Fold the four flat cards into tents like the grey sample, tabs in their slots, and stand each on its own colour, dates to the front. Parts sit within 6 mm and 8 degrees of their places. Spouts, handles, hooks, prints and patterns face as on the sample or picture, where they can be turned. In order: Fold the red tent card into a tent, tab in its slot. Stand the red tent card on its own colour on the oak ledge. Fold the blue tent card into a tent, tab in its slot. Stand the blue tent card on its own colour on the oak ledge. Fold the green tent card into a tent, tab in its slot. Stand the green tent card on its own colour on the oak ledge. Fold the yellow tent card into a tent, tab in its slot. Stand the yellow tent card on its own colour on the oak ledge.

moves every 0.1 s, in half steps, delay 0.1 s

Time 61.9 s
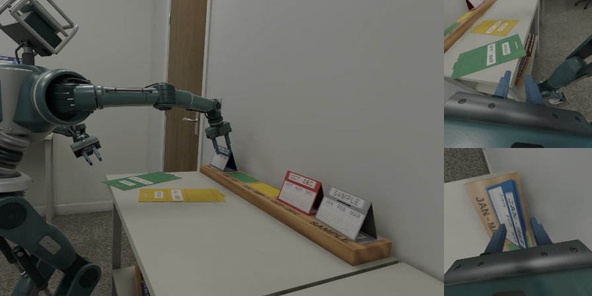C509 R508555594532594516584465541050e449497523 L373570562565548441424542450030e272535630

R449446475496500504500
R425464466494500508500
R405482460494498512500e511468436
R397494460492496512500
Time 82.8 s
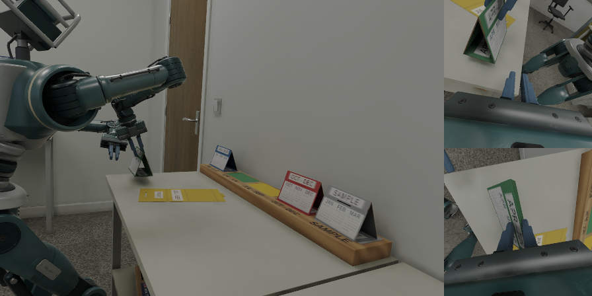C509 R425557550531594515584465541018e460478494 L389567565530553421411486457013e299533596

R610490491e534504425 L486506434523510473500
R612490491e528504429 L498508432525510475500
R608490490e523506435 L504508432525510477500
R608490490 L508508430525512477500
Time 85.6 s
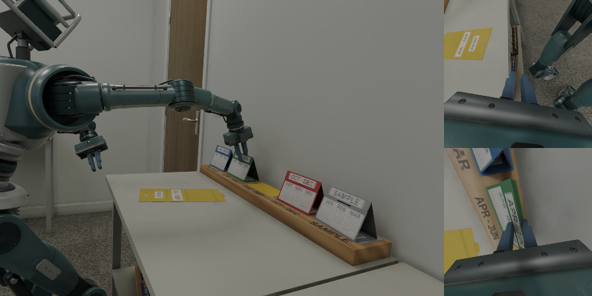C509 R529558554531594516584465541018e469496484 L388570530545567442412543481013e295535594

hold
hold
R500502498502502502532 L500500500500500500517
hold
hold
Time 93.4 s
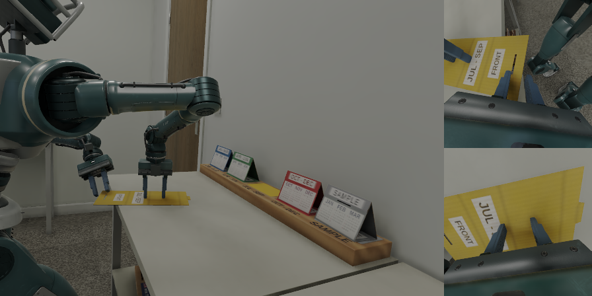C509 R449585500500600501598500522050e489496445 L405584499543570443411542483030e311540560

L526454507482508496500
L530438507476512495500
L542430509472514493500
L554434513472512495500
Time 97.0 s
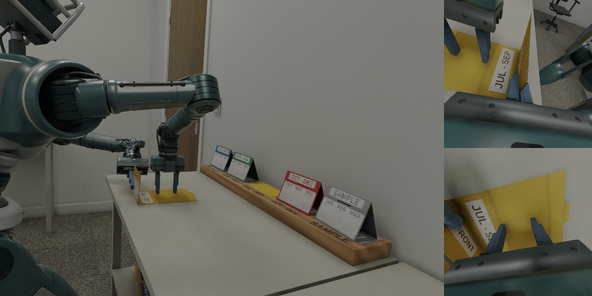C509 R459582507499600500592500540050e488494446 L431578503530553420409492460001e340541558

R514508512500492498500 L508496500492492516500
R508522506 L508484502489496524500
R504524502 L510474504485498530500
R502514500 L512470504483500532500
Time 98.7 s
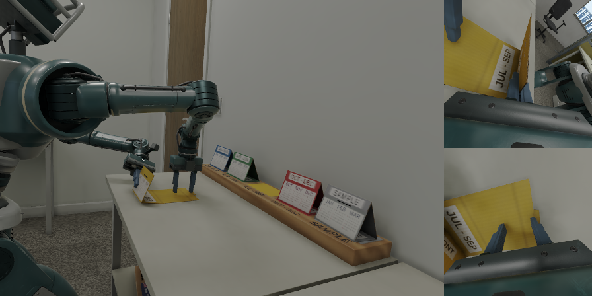C509 R473583515494600497589507545050e488498449 L433577504519549415418460459001e348540556

R510508506
R494506496500500500500
R486502492
R484502492502500498500
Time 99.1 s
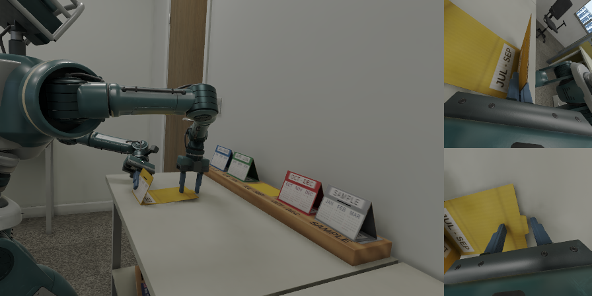C509 R477584517492600496589509545050e487500450 L433579504519549415418460459001e348540556

R484502490504500494500
R480504490506500488500
R478504491508500486500
R474504491504498494500
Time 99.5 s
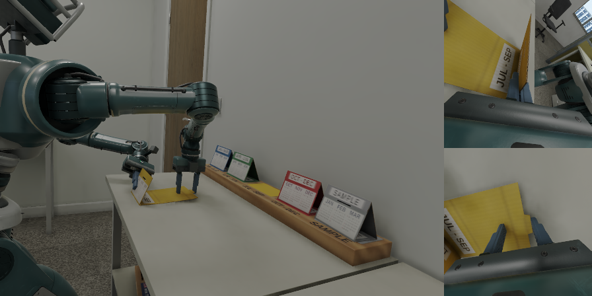C509 R475584516497600499589503545052e488498448 L432579503517548414418459460001e348540556

R474506491498498504500
R486504494
hold
R498502498498500502500
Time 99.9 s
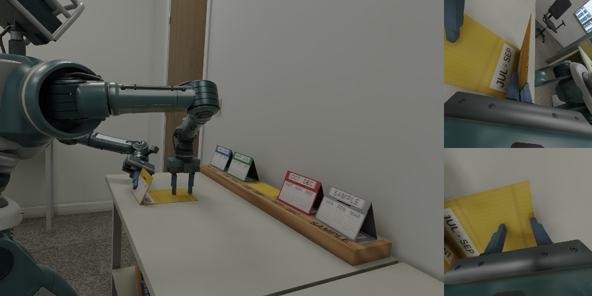C509 R471585514500600500589500545050e488498448 L433579504518549414418459460001e348540556

hold
hold
R500480500500500502471e500484496
R506462502
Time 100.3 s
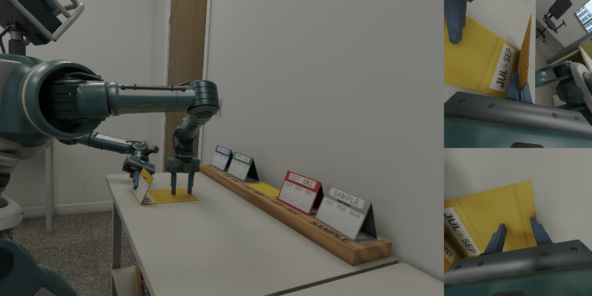C509 R471585514499600499589501545050e488498448 L433579504518549415418460459001e348540556

R534462515500500498500 L500502500
R563480529
R571500536502500498500
R561518531
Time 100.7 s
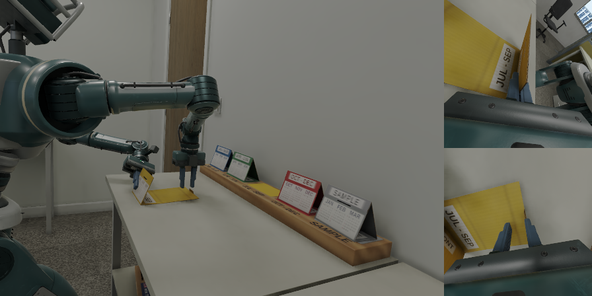C509 R477578517499600499589501545024e487495448 L433579504519549415418460459001e348540556

R536534517
R512538506
R492526496
R482506490
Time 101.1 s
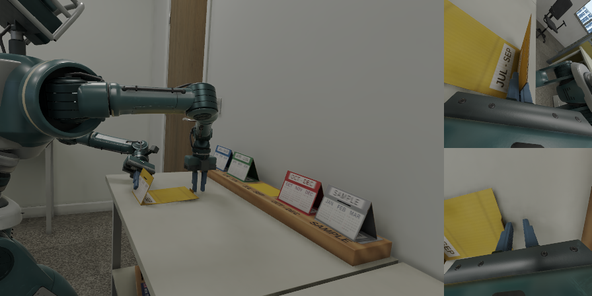C509 R485584521499600500589501545021e487500452 L433579504519549415418460459001e348540556

R482484490
R484470492
R484464492
R480462490
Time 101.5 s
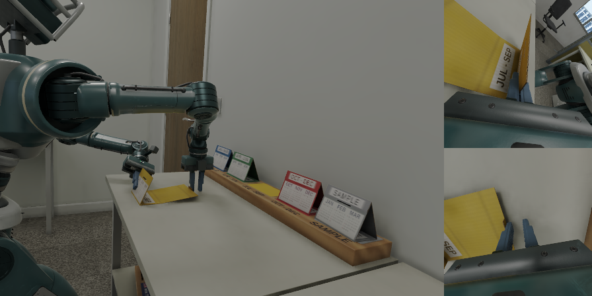C509 R483582520501600500589499545021e487498450 L432579503518549414418459460001e348540556

R470462487e502474486
R458458481e500466486
R445452473498500502500e501468478
R441446469e501468474
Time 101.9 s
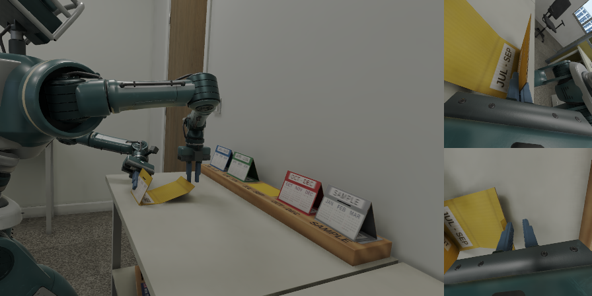C509 R479573517501600501589499545021e487492447 L432579503517548414418459460001e348540556

R439444467
R431450466
R429464464
R425476462
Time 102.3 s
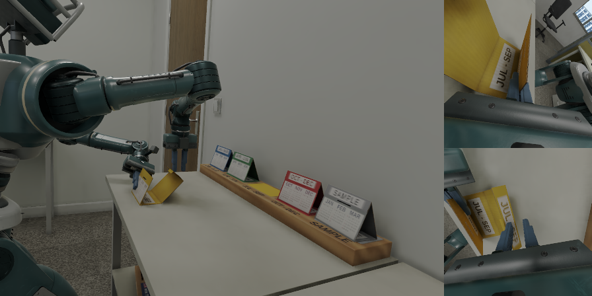C509 R466562511501600501590499544021e488486442 L433579504518549414418460460001e348540556

R427492462
R433502464
R447510471502500496500e494486508
R462512479504500490500e492484514
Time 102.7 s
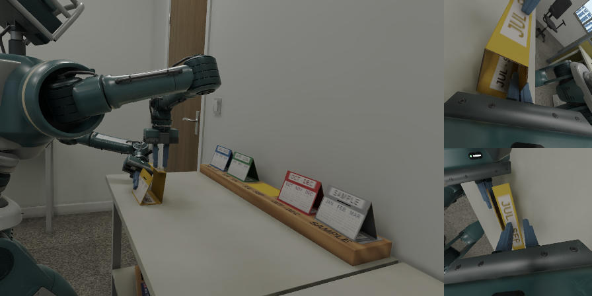C509 R450559503500600501590499544021e487483441 L433579504518549415418460460001e349540556

R472512485506500488500
R476512489506500486500
R482514490508500482500
R486514492509500478500
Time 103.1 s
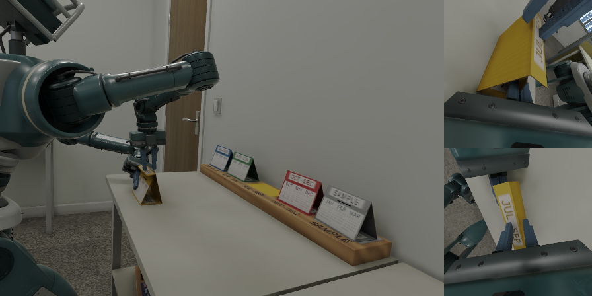C509 R443561500509600505589490544022e485480444 L433579504518549415418460459001e348540556

R490516492511500474500
R494516496513500472500
R500518500512500480500
R500522500504498492500
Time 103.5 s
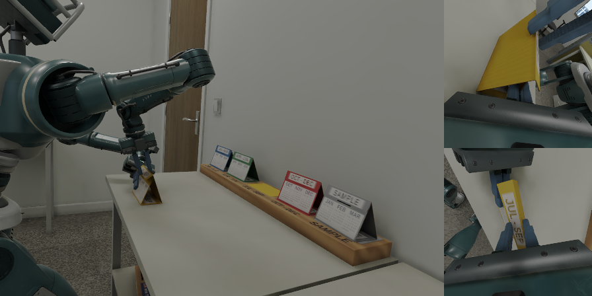C509 R441563499527595513586470542022e482478452 L433579504519549415418460459001e348540556

R504524502500500498500
R504522500
R500518500 L500500502500500498500
R498510498498498502497 L500500502502500496500
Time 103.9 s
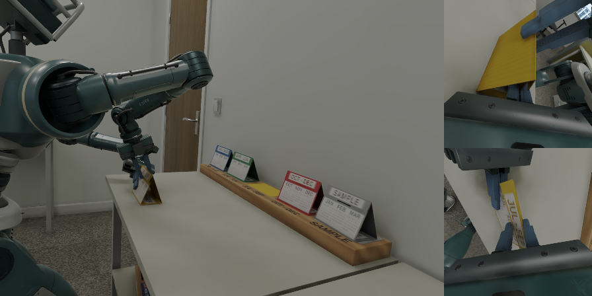C509 R442566499532593516584464541023e481479455 L433579504519549415418461459001e348540556

R496508498498498502496 L500500500502500496500
R496506498498500502509 L500500500502498496500
L500500502502498496500
hold
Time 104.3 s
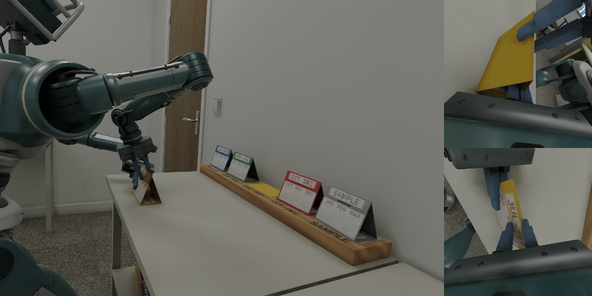C509 R442567499531594516584465542021e481480456 L433579504520550416416464459001e347540556

hold
R500500500500500500500 L500500500500500500500
hold
hold
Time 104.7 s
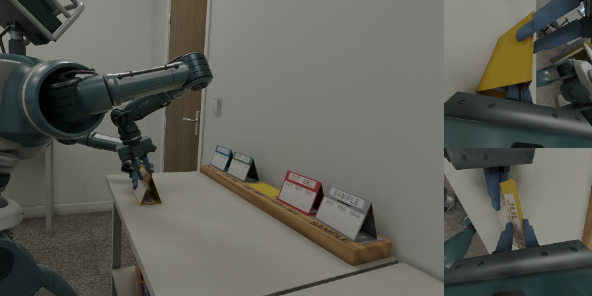C509 R441567499532593516584465541021e481480456 L432579504521550416416465459001e347540557

hold
hold
R500500500500500500491
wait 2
R498502500498500502496
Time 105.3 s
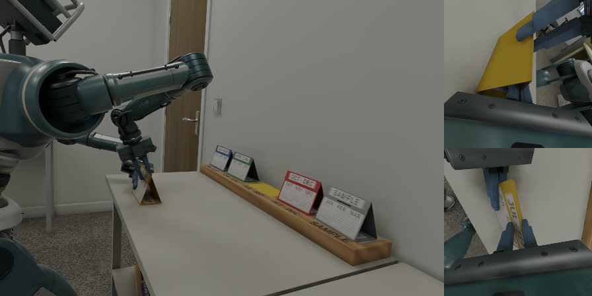C509 R442567499532593516584464541018e481480456 L432579503521550416416465459001e347540557

hold
hold
R500502500500500500500
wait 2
L502500500500500500512
hold
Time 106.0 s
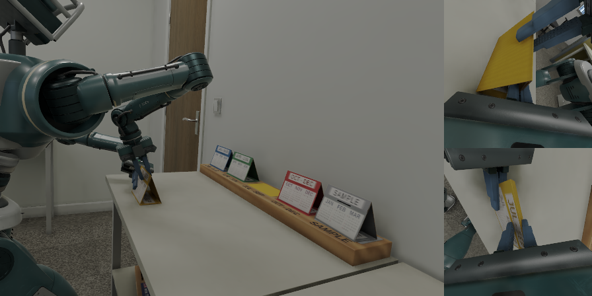C509 R442567499531594516584465541018e481480456 L432579504521550416416465459001e347540557

hold
hold
L498496508
L493486526
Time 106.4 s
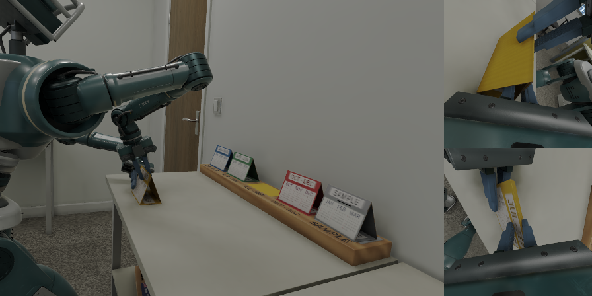C509 R442567499531594516584465541018e481480456 L433579504521550416416465459013e347540556

L487472546
L484460566
R502494500 L474456569502500496500
R508472504 L451460549506500488500
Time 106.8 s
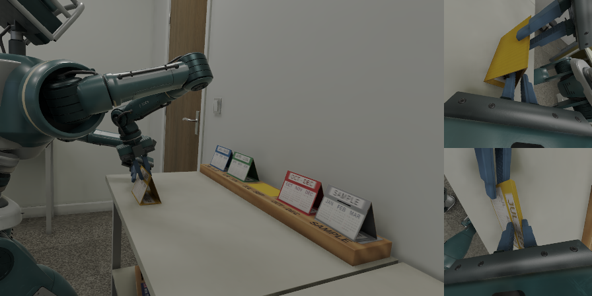C509 R441567499531594516584465541018e481480456 L430574512521550416416465459013e344537559

R522452507 L430472516510500482500
R542442509 L420486482511498476500
R566450510 L417492466513498472500
R588466508 L417490466515500468500
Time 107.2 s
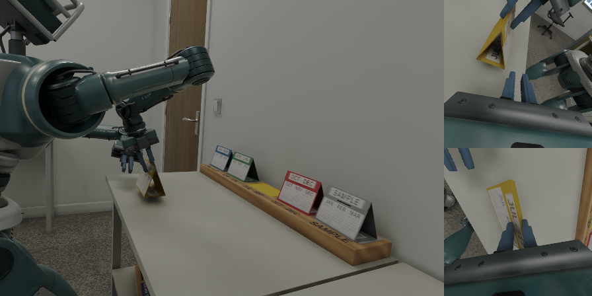C509 R446559500531594516584465541018e483476449 L417567517528552419413479456013e327535564

R600484504e518506426 L425486476515502470500
R604490504 L440484487513502472500
R602490504 L458484495510500480500
R604490504 L478492499504500490500
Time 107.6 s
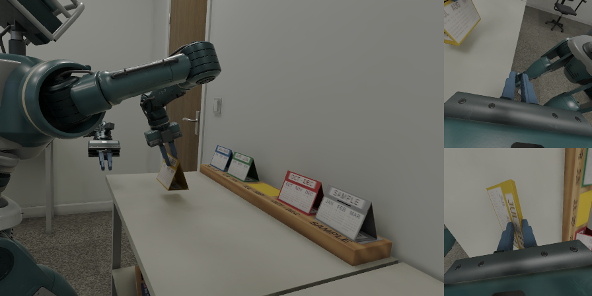C509 R466554501531594515584465541018e487477433 L402564512540553425411504455013e305533562

R606490504
R606492504
R602492504e503510474 L500500498
R602490504e502506482
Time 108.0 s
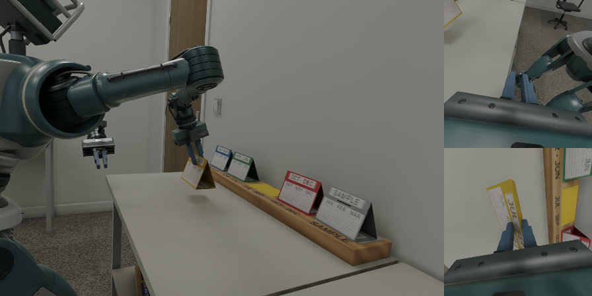C509 R488552502531594515584465541018e489481423 L399563512542553426411508455013e301532562

R602488504502500500500e502508490
R604490504e502510496
R596490504e502506504
R580492504
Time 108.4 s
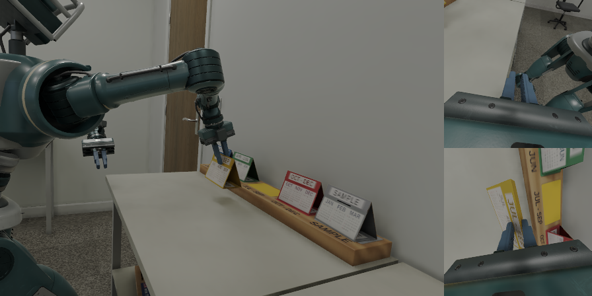C509 R510550503531594516584466541018e489483420 L399563512542553426411508455013e301532562

R554494503
R526498501
R508498500
hold
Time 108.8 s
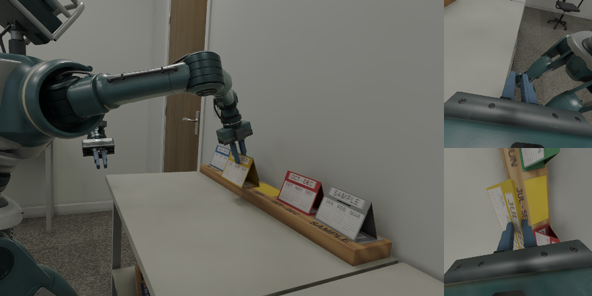C509 R522549503531594516584465541018e489484422 L399563512542553426411508455013e301532562

hold
R522502509
R546506521
R567508530
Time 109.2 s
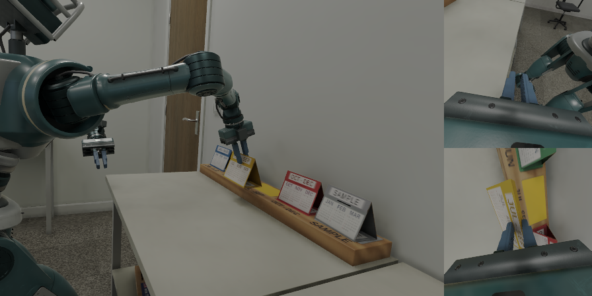C509 R525549504531594515584465541018e489484423 L399563512542553426411508455013e301532562

R577508534502500498500
R583508534
R579510534
R559518527
